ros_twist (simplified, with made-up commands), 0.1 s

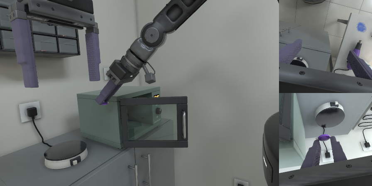R 618 72 224, 69 18 -70, -26 97 -1, 26. L 480 272 307, 0 0 -100, 0 100 0, 110. Camera 201 437 313, 58 -80 -14, -81 -58 -5

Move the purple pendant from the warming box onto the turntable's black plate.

right_twist: {linear: {x: 0.161, y: 0.099, z: -0.152}, angular: {x: 0.00, y: 0.00, z: 0.00}}
right_gripper: {position: 0.000}
left_twist: {linear: {x: 0.000, y: 0.000, z: 0.000}, angular: {x: 0.00, y: 0.00, z: 0.00}}
left_gripper: {position: 0.110}
